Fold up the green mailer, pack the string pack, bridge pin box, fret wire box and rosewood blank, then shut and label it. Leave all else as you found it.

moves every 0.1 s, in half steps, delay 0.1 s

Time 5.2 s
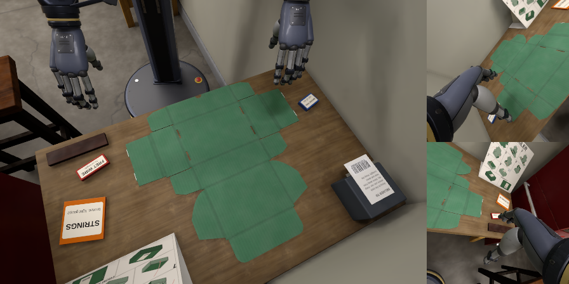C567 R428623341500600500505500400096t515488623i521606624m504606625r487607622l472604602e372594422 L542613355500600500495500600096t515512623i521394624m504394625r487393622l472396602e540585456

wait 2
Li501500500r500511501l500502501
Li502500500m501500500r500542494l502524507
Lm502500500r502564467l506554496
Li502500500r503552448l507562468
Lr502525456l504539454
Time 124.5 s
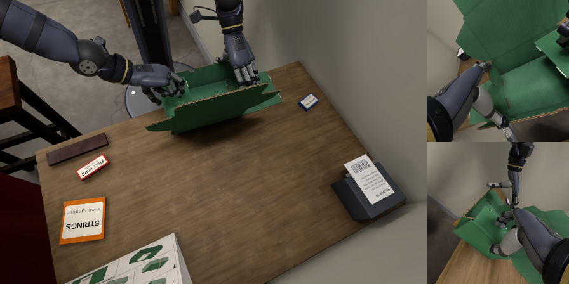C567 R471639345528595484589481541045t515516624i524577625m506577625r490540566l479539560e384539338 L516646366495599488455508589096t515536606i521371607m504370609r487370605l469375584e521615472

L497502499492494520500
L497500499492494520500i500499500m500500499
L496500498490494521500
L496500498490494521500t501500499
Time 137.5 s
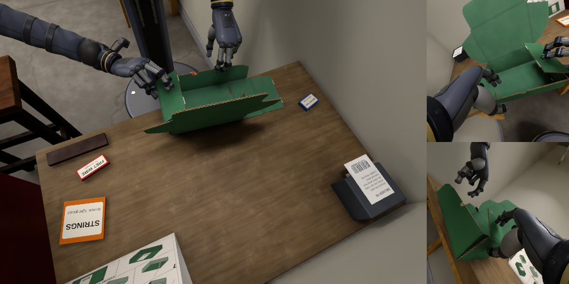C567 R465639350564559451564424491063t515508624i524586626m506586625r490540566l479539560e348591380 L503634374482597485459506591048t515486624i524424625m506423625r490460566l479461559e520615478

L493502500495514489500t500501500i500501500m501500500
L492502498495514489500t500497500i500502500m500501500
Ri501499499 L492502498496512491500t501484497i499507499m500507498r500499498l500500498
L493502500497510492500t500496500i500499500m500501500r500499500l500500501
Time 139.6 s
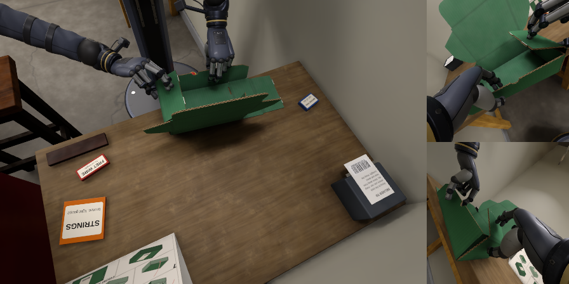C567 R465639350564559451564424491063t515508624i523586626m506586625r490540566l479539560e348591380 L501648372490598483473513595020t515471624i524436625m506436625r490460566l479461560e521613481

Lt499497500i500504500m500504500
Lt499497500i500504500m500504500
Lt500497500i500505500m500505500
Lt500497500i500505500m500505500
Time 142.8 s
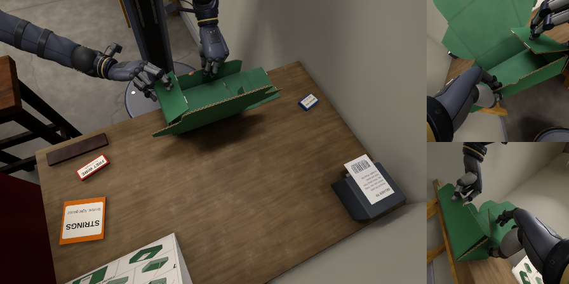C567 R465639349569559458566424501063t515508624i524586625m506586625r490540566l479539560e349587374 L497648375490599489457506590000t514460623i523449625m506448625r490457556l478458551e511616479

R496500512492496496500 L498506504489502495500
R494502509492496496500 L498506504489502495500
R494502509491496497500 L499508506492502496500
R497502509491496497500 L499508503492502496500
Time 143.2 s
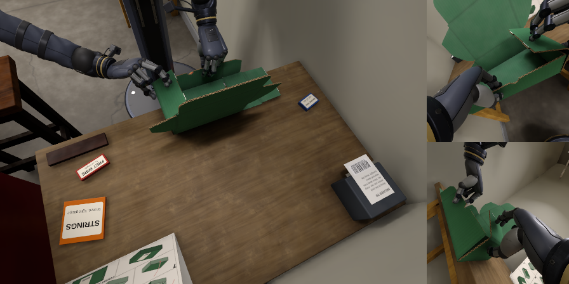C567 R464639351572554456563423508063t515508624i524586626m506586625r490540566l479539560e349587374 L497648375493598482459514590000t515460623i523449625m506449625r490457556l478458551e511615484

R497502509492496496500 L499508503491504497500
R497502509492498496500 L499508503491504497500
L499506503
hold
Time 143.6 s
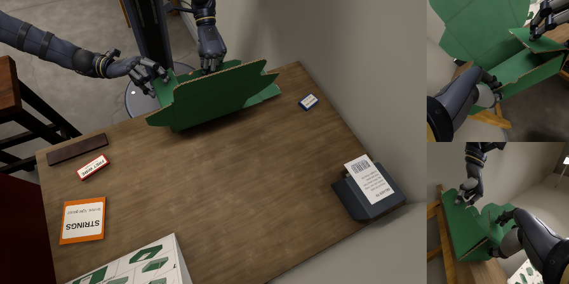C567 R463639353574549454560421514063t515508624i524585626m506586625r490540566l479539560e349587375 L497649376495597476462521590000t515460623i523449625m506449624r490457556l478458551e512614487

hold
hold
hold
R503498493508504504500 L504500495509500503500
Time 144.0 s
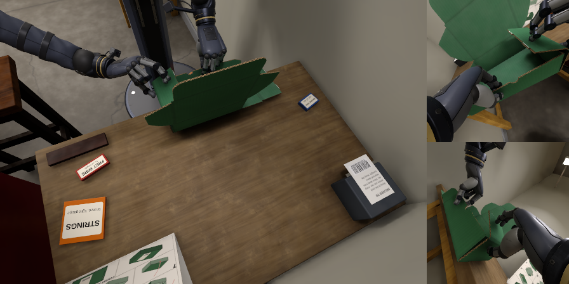C567 R463639353574549454560421514063t515508624i524585626m506586625r490540566l479539560e349587375 L497649376495597475462521590000t515460623i523449625m506449624r490457556l478458551e512614488

R508498487516508506500 L507496493520500508500
R509500484518510505500 L508494490523500509500
R506500484515510504500 L506494491520502508500
R504498485514508503500 L503496493515500507500
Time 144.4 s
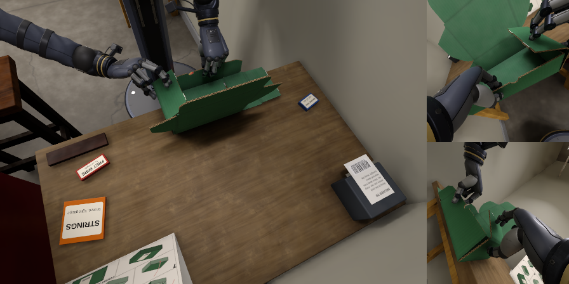C567 R464639351570556456563423502063t515508624i524586626m506586625r490540566l479539560e348588375 L498648375490599488461507592000t515460623i523449625m506449624r490457556l478458551e514615482

R501498484511506502500i500500499 L500498493511500505500
R494500485507506500500 L495498489507500503500
R488500482503506498500 L486498487
R475502481501504494500 L471498483500498500500e484506480
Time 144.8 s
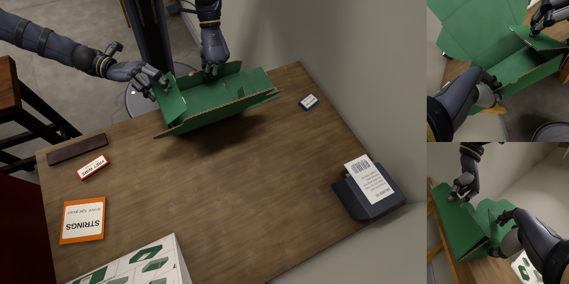C567 R463639347568559456563423494063t515508624i524586625m506586625r490540566l479539560e348588376 L497648373487599495461500592000t515461623i523449625m506449624r490457556l478458551e514616476

R464502479500502493500 L459498482e488506472
R454502479500502493500i501499501 L451498482500498500500e496504466
R449502479500502490500 L450500481500498500500e501504463
R448500480499502488500 L457500483500498500500e507502464
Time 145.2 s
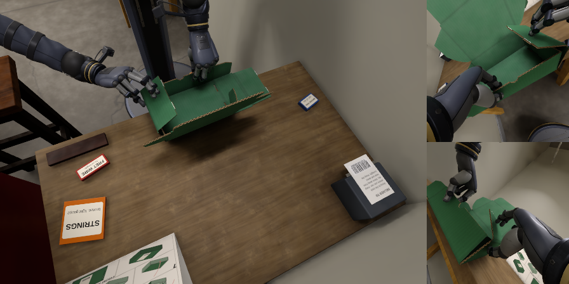C567 R455639343570556455559420492063t515508624i524586625m506586625r490540566l479539560e345585375 L488648369487599494459500591000t515461623i523449625m506449624r490457556l478458551e512617470

R451500482501502487500t500499500m500501500 L465500488e510500469
R459502487503504486500i499500500 L480500492e513498476
R468504488503508483500i499501500m500502500 L492500496e514496485
R472506490508512480500t500499500i500502500m500501500 L499500498501500502500e512498492
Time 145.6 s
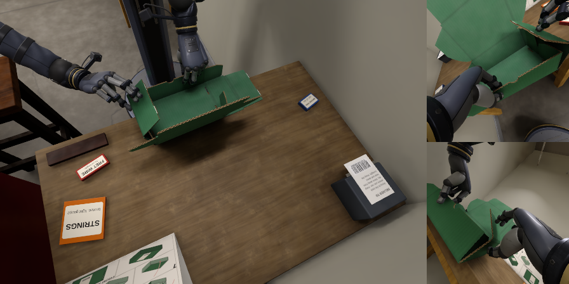C567 R445639339574549454550414490064t515507624i524586626m506587625r490540566l479539560e342582376 L482648367488599494459500591000t515461623i523449625m506449624r490457556l478458551e513617463

R474508491513516474500t500498500i500503500m500502500
R475510493516520470500 L500500500503500501500
R479510495516522470500
R489506498511514480500
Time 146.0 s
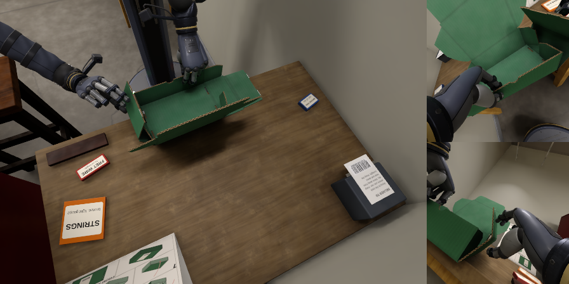C567 R440641337577538449530408476068t515506624i524589626m506588625r490540566l479539560e344586379 L482648367487599495459499591000t515461623i523449625m506449624r490457556l478458551e515617462

R497502499
Ri500499500
hold
Lt503474488i497513494m499513493
L500500500500498500500t501491497i499505498m500505498
Lt500501500i500499500m500499500
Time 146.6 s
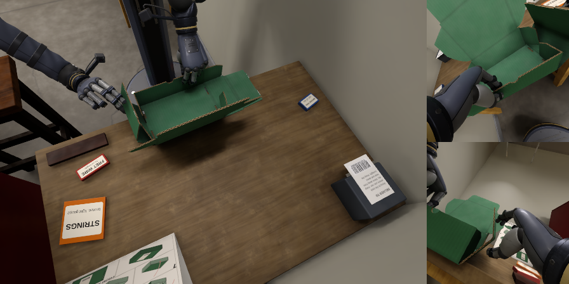C567 R439641337577535447523407472069t515505624i524589626m506589625r490540566l479539560e345589381 L482648367487599495458499591000t515461623i524449625m506449625r490457556l478458551e515617462

L500500500497498499500t500502500i500498500m500498500
L501500502497498499500t500502500i500496500m500497500
L499500503497498499500t500503500i500496500m500496500
L498498501496498498500t500512500i500486500m499486500r500502504l500501504
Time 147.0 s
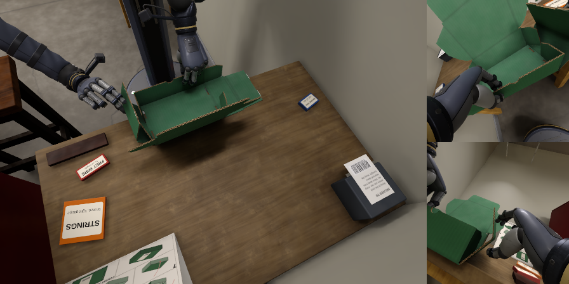C567 R439641337577535447523407472068t515505624i524588626m506589625r490540566l479539560e345589381 L482648367487599494457500590003t515464624i524446625m506446625r490457556l478458551e514617463

L498496501495498496500t500519500i500483500m499481500l500501503
L498490504493498497500t500525501i500478501m500476501r500502507l501502506
L496468508492500496500t500527500i499472500m500473500l500501503
L495446511492500496500t500504501i500498500m501497501l500500503
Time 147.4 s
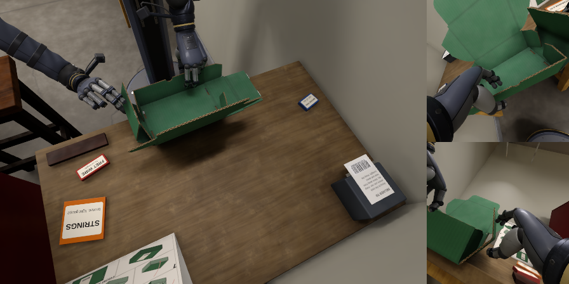C567 R439641337577536447523407472068t515505624i524588626m506589625r490540566l479539560e345589381 L482646367490599489456505589046t515486625i524425626m506424626r490459561l478460555e513617464

L497446509493500497500t500499500i500498500m500499500r500500502l500500502
L502460506496500501500t500503500i500495500m500495500r500500502
L520476494501500509500t500516499i500481499m500482499r500500502
L545490481508498519500t500522498i499479499m500476499l501500501e532494483
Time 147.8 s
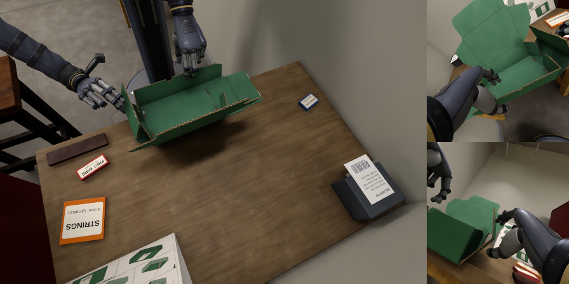C567 R439641337577535447523407472068t515505624i524588626m506589625r490540566l479539560e345589381 L481635369490598485456509589063t515493625i524415626m506414626r490459564l478460558e513617465

L568496468513498530500r500501501e547490473
L585498461519496538500e552486462
L596498456521496541500i500496499l500501501
L597496455521496541500
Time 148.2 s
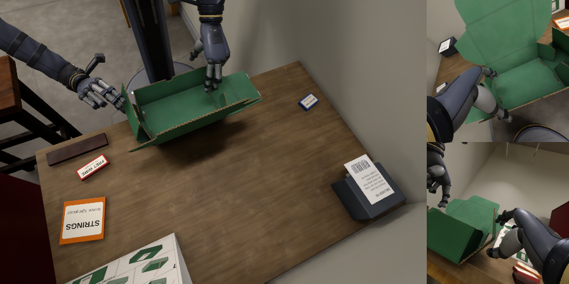C567 R439641337577535447523407472068t515505624i524588626m506589625r490540566l479539560e345589381 L496635362468595496454488588096t515512623i523397625m506394625r490460566l479460559e521615459

L589496460517494539500
L578500468514494534500t500496501i500503501m500504500
L558504479504494527500t500494502i500507502m500504501
L538510488493492522500t500483504i500511503m500511501r500499498l501499498
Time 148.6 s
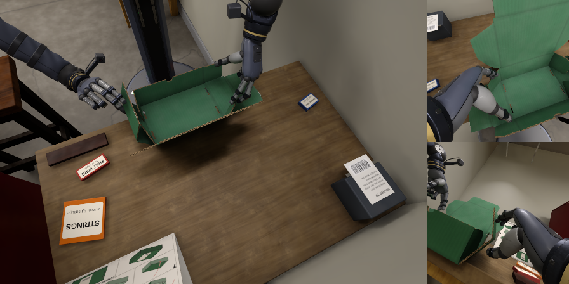C567 R439641337577536447523407472068t515505624i524588626m506589625r490540566l479539560e345589381 L514634354443582505457465583096t515510624i523396625m507396625r490460566l478461560e531611450

L525528497479490522500t500499500i500501500m500501500r500499500l501500500
L519544504465488527500t500503499i500497499r500500501
L515552504461488524500m499494500l500500501
L511552502465488519500m499495500
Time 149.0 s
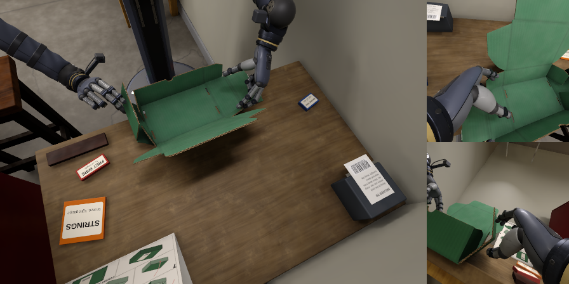C567 R439641337577536447523407472068t515505624i524588626m506589625r490540566l479539560e345589381 L519640353429569486457473586092t515506625i523399625m507400625r490460566l479461559e529613457

L502550499470492506500
L493544497474498494500
L489534498478500489500m500501499
L489528498482500491500m500502500
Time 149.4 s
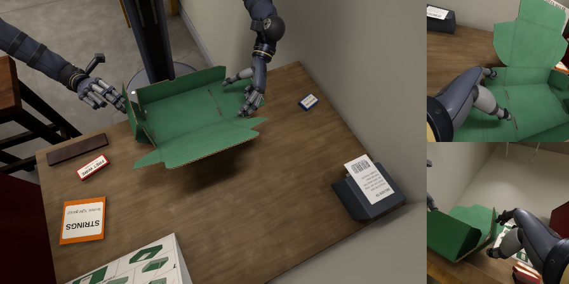C567 R439641337577536447523407472068t515505624i524588626m506589625r490540566l479539560e345589381 L519650352428563470455491589096t515508624i523398625m506396625r490460566l479461560e522615465

L486520497487498492500
L485514496492498496500
L491506497494500499500
hold
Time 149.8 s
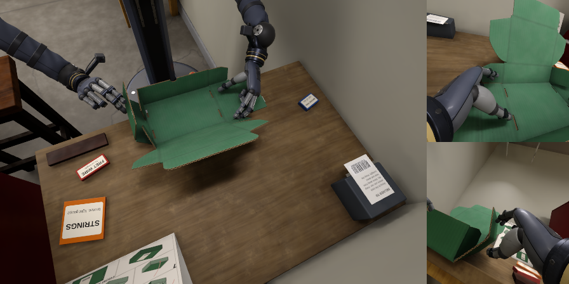C567 R439641337577535447523407472068t515505624i524588626m506589625r490540566l479539560e345589381 L516654351431563463454501589095t515509624i523398625m506398625r490460566l479461560e518616467

L500500500500500500500
hold
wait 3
L504494512t500504499i500496499m500495500
L508488522
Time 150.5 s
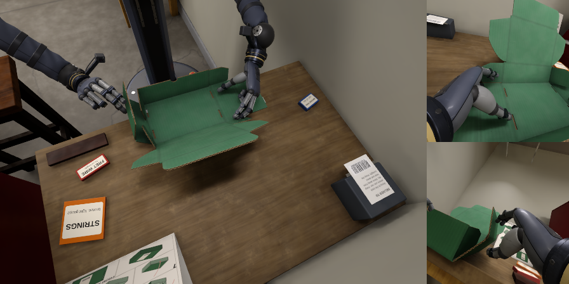C567 R439641337577535447523407472068t515505624i524588626m506589625r490540566l479539560e345589381 L516654351431563463454502589095t515509624i523398625m506398625r490460566l479461560e518616467

L513488525
L513490523
L517496517
L524498513
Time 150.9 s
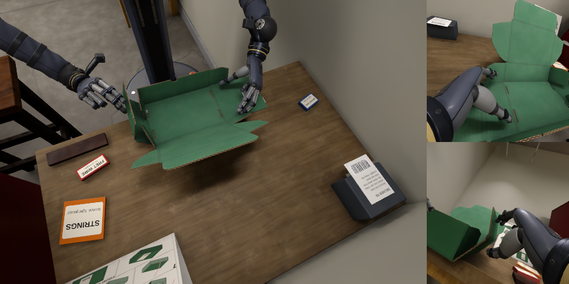C567 R439641337577535447523407472068t515505624i524588626m506589625r490540566l479539560e345589381 L518651356431563463454502589096t515513623i523394624m506394626r490460566l479461560e519616472

L530500511
L532500512
L537500508
L538500505
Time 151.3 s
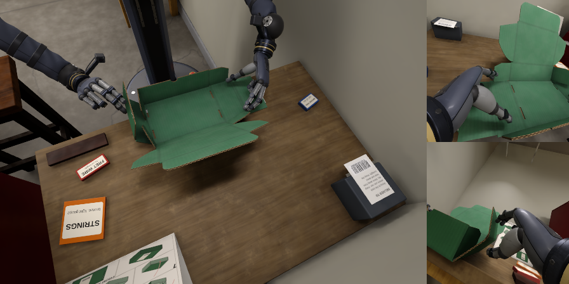C567 R439641337577535447523407472068t515505624i524588626m506589625r490540566l479539560e345589381 L524651358431563463454502589096t515513623i523394624m506393626r490460566l479461560e523614473

L524500503
L508500502
hold
hold
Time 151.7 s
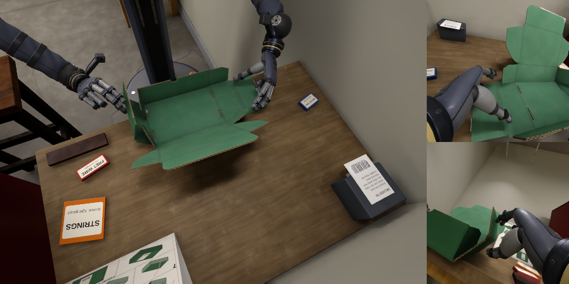C567 R439641337577536447523407472068t515505624i524588626m506589625r490540566l479539560e345589381 L530651359431563463454502589096t515513623i523394624m506393626r490460566l479461560e526614473

R485498517t500505500i500497500m500496500e492490498 L510498483498498497500t500496501i500507501m500504500
R473496535t500513500i500489500m500488500 L522498468498498494500t500488502i500508502m500512500
R474494543i500489500m500488500 L524498461498498494500t500489501i500507501
R481492550t500511500i500489500m500488500 L522498465497496495500t500494500i500505500m500504500
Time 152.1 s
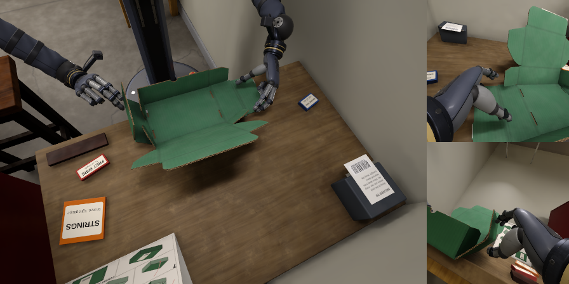C567 R436641341577536447523407472060t515510624i524584626m506584625r490540566l479539560e343587381 L532651356433564462453504588094t515508624i523400625m506398626r490460566l479461560e526614470

R490482560t500510500i500488500m500488500 L521498466495496493500t500498500m500503500
R498474567t500509500i500488500m500489500 L519498468497496492500t500498500i500499500
R502468562t500509500i500494500m500495500 L517498469498498494500t500492501i500501501m500506500r500500498l500500499
R506464551t500503500i500496500m500496500 L516498470497498495500t500498500i500502500m501500500r500500499l501500500
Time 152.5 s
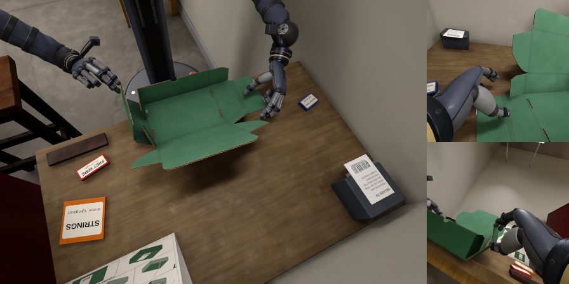C567 R433637353577536447524407472031t515523624i524569626m506569625r490540566l479539560e338585386 L537651348437566459452508587081t515501624i523404625m506405626r490460566l479461560e528613463

R523468530504504502500t500503500 L514498471497496495500t500502500m500499500r500499500l500500501
R545474508510510508500t500504499i500495499m500496499l500500499 L511500473r500500501l500500501
R573476496519518514500t500502500i500499500m500499500l501500500e517522500 L510500476498498497500
R592476492528524520500l501500500e534542503 L509498477498498497500
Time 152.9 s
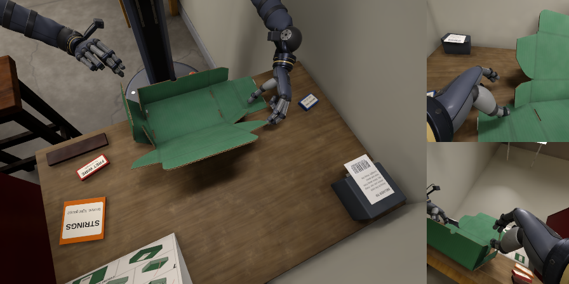C567 R438631360573540445525409467021t515528624i524565626m506564625r490540566l479539560e336584388 L540651342440567457450511586079t515500625i523406626m506406626r490460566l479461560e529613457

R595480490530526523500l500500501e550558512 L508500480
R587486489531528524500m500501500e565566516 L505500479499498498500
R576496477535534527500e584570510 L502500482498500497500
R569504462540536530500e605570498 L501500484
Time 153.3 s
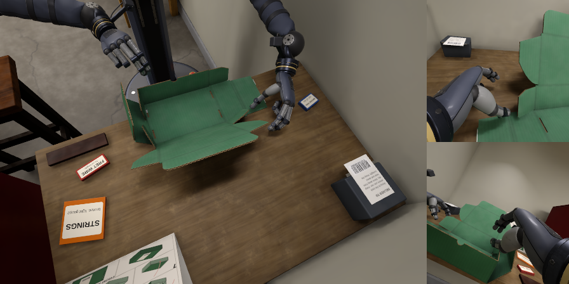C567 R457627358554562444529423443020t515529624i524564626m506564625r490540566l479539560e346595390 L542651337441567455450513585080t515501625i523406626m506406626r490460566l479461560e529612452

R562514450543538534500e623562488 L500502486
R557522446543536534500e633548481 L497504485500498500500
R545528449535528527500 L495504486
R534534455524518517500 L494504487
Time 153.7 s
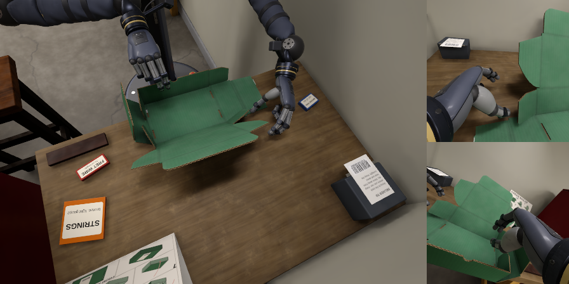C567 R470631348522587456524451416021t515529624i524564626m506565625r490540566l479539560e371608388 L541651333442568455450514585080t515501625i523406626m506406626r490460566l479461560e529612449

R520550459510510508500 L490506490499500498500
R512564465 L486508490
R508572473 L484508491
R506570481 L487506492
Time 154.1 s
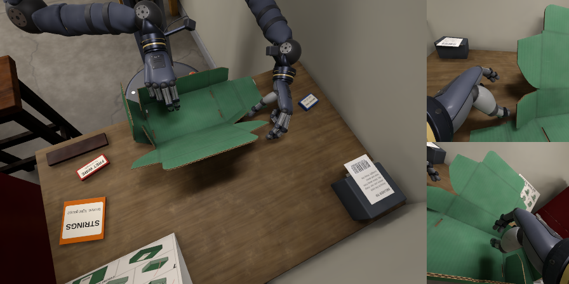C567 R475642339512593464520463409021t515529624i524564626m506565625r490540566l479539560e383610386 L539653331442568454450515585080t515501625i523406626m506406626r490460566l479461560e527612447

R504560492500500500500 L492506496
R502546499 L494504499
R498534501
R498526501
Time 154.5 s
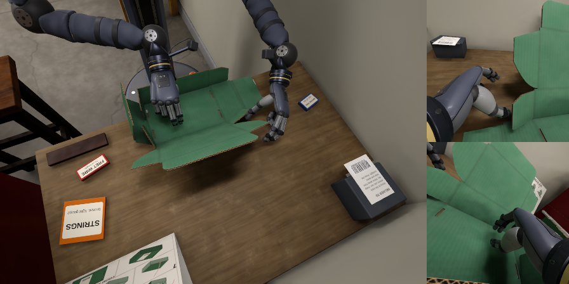C567 R476655336511593464520463409021t515529624i524564626m506565625r490540566l479539560e385611387 L537654330443568454450515585080t515501625i523406626m506406626r490460566l479461560e526612446

R498522501 L499500498
Rt501495501
Rt501492502
Rt501491503
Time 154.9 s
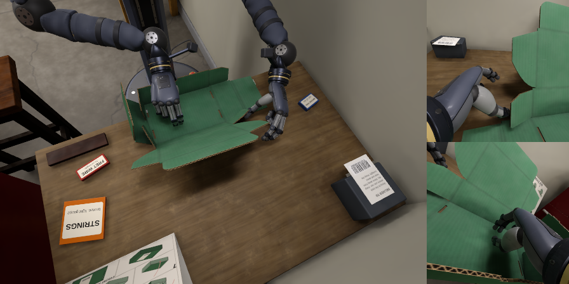C567 R476656337512593464519462409015t514535622i524564626m506565625r490540566l479539560e385611388 L537653330443568454450515585080t515501625i523406626m506406626r490460566l479461560e526612446

Rt502490503
Rt502489503
Rt502487503 L502502496
Rt502486503 L504504495
